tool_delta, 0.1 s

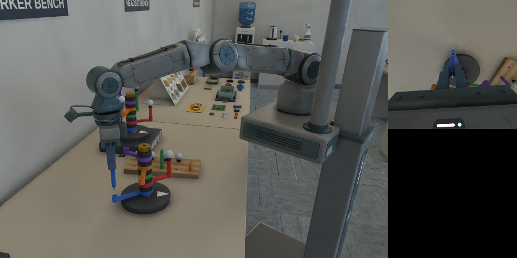R -210 412 755, 1 100 0, -31 0 95, 11. Base. Camera 563, 1 37 93, 100 -3 0

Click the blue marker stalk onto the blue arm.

R500500510500500500490 B500500500
